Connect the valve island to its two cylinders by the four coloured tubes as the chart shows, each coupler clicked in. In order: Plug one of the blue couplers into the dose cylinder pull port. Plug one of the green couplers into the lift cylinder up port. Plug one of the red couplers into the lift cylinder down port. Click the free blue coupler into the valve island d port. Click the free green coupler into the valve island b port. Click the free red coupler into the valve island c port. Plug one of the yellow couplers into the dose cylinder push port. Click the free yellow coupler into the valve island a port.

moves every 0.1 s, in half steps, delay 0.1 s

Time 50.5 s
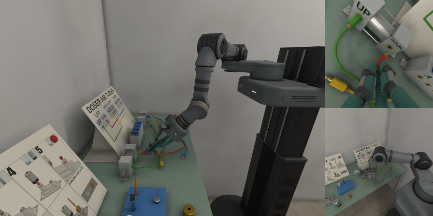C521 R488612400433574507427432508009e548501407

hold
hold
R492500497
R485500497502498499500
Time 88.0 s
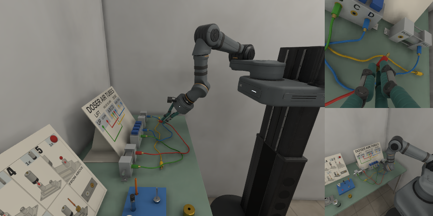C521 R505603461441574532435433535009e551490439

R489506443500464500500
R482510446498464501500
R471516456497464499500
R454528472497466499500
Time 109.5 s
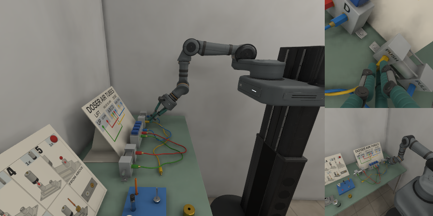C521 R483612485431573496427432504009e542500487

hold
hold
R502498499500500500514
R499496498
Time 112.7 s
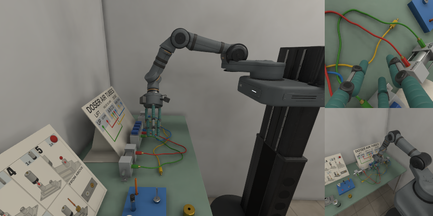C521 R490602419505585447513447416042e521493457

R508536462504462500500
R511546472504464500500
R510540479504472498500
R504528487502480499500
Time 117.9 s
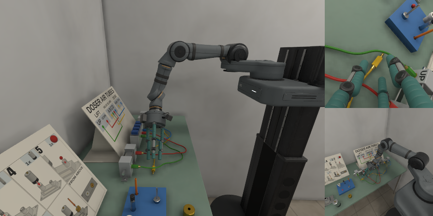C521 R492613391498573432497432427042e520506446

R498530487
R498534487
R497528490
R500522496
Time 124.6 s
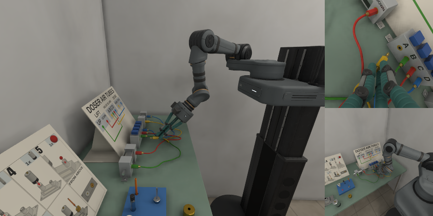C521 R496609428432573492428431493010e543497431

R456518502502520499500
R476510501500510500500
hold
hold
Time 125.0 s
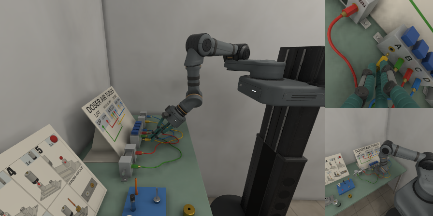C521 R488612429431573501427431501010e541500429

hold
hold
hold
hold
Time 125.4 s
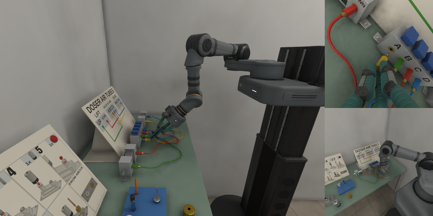C521 R489612429431573501427431501010e541500429

R497500499
R490500498500502500500
R484500499500504500500
R484498499
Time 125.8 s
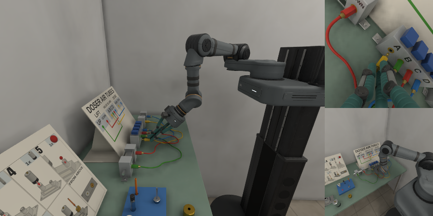C521 R487612429431573502427431502010e540500429

R484498499
R487500500
R489500501
hold
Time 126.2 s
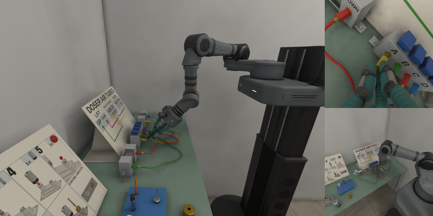C521 R484612429431573502427431502010e539500429

hold
hold
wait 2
R488500499511500499500
R481500498518500500500
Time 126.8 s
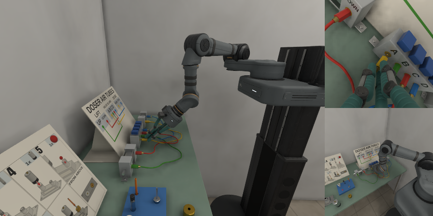C521 R484612429432573504427432500010e538500428

R472500498514502502500
R462498499504500503500
R455498500490500503500
R443496502479500506500
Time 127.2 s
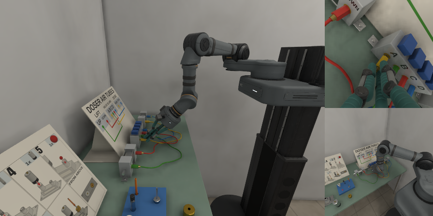C521 R482612428434575507425434498010e536499427

R443496502473500509500
R450496503474500511500
R467496501483500511500
R484498499
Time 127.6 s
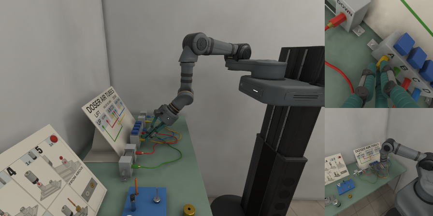C521 R481612429434575494425435508010e537499437

R495498498505502509500
R503498496510502506500
R504498498
R504500498503500501500
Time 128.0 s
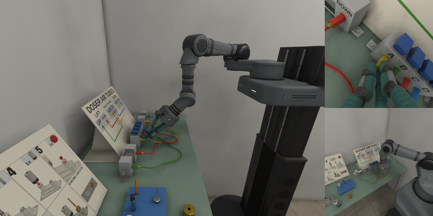C521 R481612429431573499427432506010e538500433

hold
hold
R503498501500500500513
R500496500
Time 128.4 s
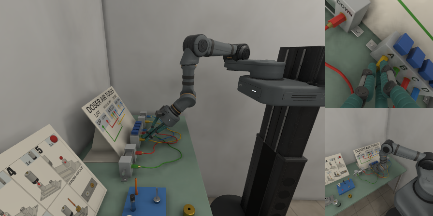C521 R481612429431573499427431506010e538500433

hold
R500494500500500500508
R509474500
R521450501500500500540
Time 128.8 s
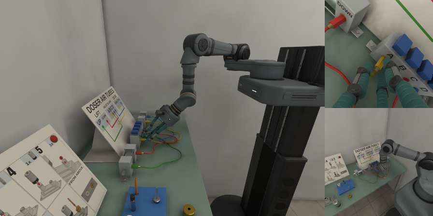C521 R482609429431573499428431506026e539497433

R536434500500500500540
R547430499502500499540
R553438498502500499540
R555448497500500500540
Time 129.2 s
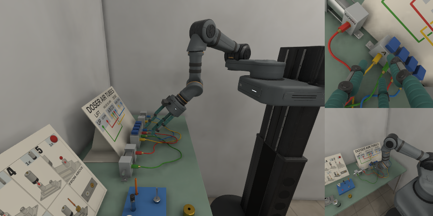C521 R491595428431573499427432506054e547483432

R555454497500500500540
R554456500500500500540
R547462499500500500540
R536470500500500500540
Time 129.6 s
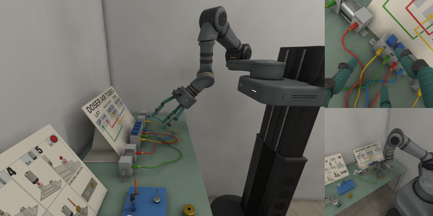C521 R503586428431573498427431506090e556474431

R520484499502500499538
hold
hold
hold
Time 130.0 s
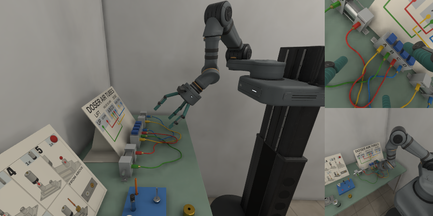C521 R505584428431573499427432505121e558471431

hold
hold
hold
hold
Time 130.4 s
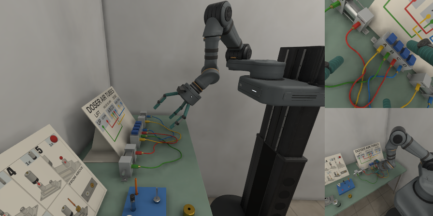C521 R505584428431573499427432505127e558471431

hold
hold
hold
hold
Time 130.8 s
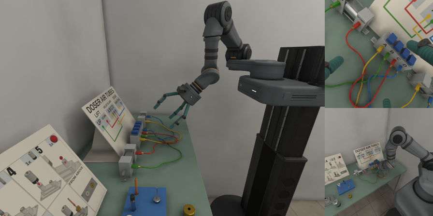C521 R505584428432573499427432505128e558471431

hold
hold
hold
hold
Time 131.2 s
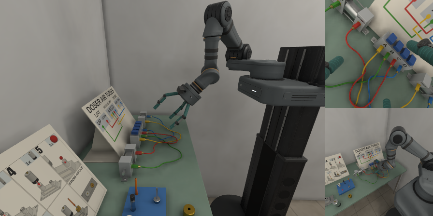C521 R505584428432573499427432505128e558471431

done
